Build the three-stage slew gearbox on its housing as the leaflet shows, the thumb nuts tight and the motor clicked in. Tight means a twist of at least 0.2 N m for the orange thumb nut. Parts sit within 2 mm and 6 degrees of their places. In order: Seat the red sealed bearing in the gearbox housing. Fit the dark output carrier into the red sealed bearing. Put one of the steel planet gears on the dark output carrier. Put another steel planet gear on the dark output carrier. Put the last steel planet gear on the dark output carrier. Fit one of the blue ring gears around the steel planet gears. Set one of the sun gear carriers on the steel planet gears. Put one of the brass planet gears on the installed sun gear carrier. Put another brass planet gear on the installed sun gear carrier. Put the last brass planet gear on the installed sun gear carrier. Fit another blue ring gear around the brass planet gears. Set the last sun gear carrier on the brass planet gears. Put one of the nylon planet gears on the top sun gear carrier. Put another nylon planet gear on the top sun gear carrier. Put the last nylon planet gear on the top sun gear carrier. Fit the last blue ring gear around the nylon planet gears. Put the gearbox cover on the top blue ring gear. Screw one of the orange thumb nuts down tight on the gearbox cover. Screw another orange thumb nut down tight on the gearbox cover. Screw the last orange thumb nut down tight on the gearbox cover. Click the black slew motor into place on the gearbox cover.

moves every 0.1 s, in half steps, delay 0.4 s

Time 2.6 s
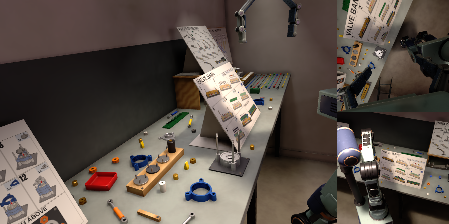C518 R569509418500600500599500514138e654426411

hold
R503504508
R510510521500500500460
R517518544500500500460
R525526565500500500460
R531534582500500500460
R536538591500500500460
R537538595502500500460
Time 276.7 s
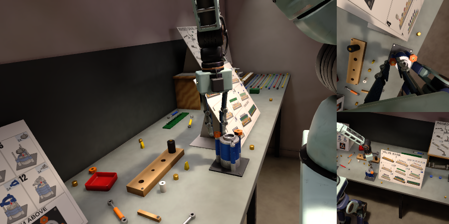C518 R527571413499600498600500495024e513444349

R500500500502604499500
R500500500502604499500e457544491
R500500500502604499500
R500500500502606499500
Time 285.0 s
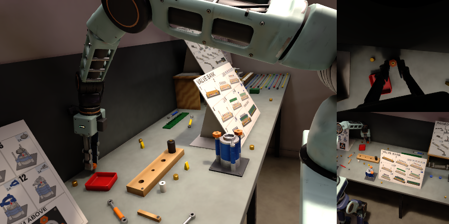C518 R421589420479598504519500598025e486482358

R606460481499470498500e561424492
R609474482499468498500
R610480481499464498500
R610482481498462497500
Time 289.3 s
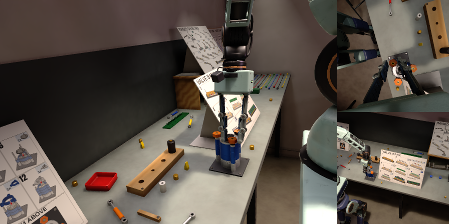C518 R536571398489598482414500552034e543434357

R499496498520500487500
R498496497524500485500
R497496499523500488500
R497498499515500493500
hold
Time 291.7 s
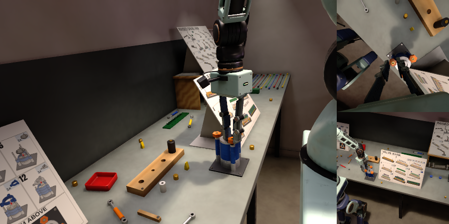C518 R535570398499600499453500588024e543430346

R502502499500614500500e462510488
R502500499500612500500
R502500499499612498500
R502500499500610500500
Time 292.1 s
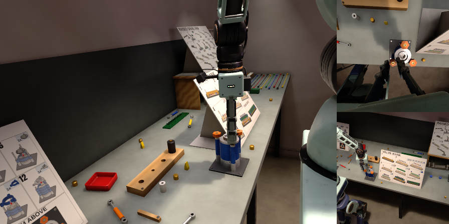C518 R535570398499600500533501594024e538431344

R501500497500610500500e448520485
R501500497500612500500
R501500497500612500500
R501500497500610500500e438534484
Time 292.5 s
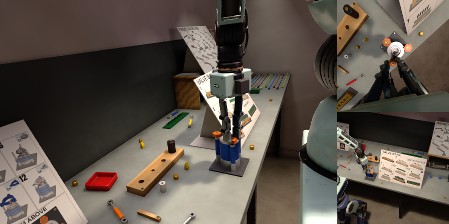C518 R535570398499600500593501538024e530434342

R501500497498610501500
R499500498500612500500
R499500498500610500500e438548484
R499500498500610500500
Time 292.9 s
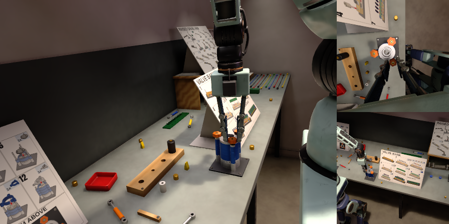C518 R535570398499600500590501457024e519438339

R499500498500610500500
R499500498502610499500
R499500498502612499500
R500500500500610500500e452554495
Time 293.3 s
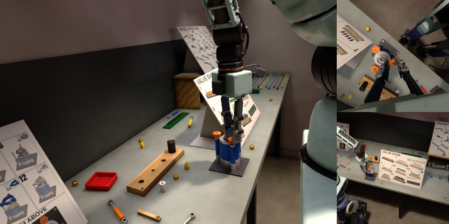C518 R535571398499600499529500404024e505447336

R500500500500610500500
R500500500502602499500
R500500500502566499500
hold
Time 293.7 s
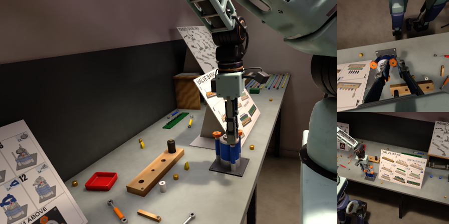C518 R535571398499600499448499414024e495457334

hold
hold
R501500502499500498510
R501500502499500498508
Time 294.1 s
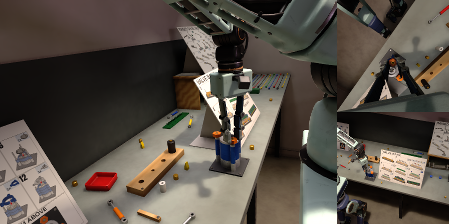C518 R535571398499600499406499466024e488466333

hold
hold
R502500499500476500500
R500500500500432500500e519472500
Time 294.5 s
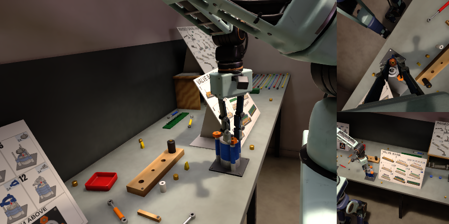C518 R535570398499600499405499468026e488467333

R500500500500400500500
R500500500500390500500
R500498500500390500500e542452502
R500498500500390500500
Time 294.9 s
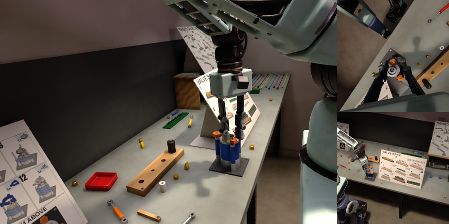C518 R535571398499600499408499461033e488466333

R500500500500390500500
R500500500500390500500e551454510
R500500500499390498500
R500500500499390498500
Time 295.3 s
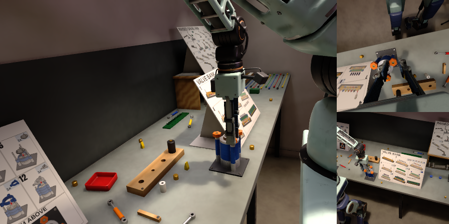C518 R535571398499600499462499407032e496456334

R500500500500388500500
R500498500500390500500e558464513
R500498500500388500500
R498500501499390498500
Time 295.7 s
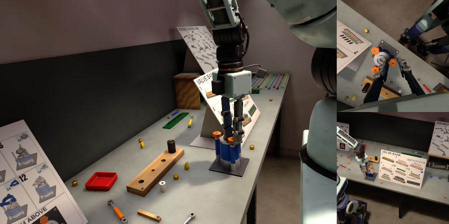C518 R535571398499600500542500409032e507446336

R500500500499388498500
R500500500500392500500e546484514
R500500500498390501500
R499500498500388500500
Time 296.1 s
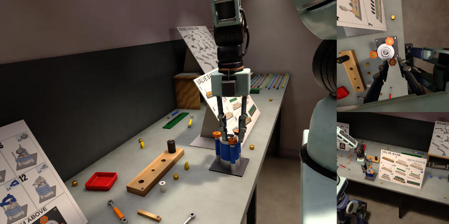C518 R535570398499600500595501470032e520437339

R498500501500392500500
R499500498500390500500
R500500500500390500500e523496507
R502500499500390500500
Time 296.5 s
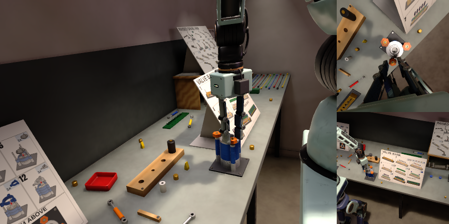C518 R535570398499600499586501551033e531433342

R500500500500392500500
R500500500500390500500
R500500500500390500500
R499500498500390500500
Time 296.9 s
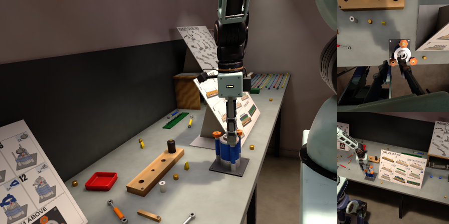C518 R535570398499600499520501598032e538431345

R500500500500414500500
R500500500500458500500
hold
hold
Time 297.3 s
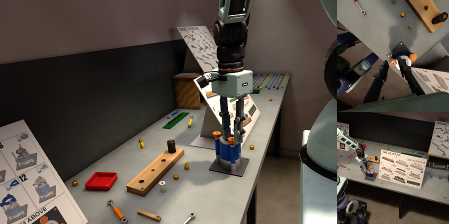C518 R536570398499600499442500582032e543430346

hold
R500500500500500500477
hold
hold
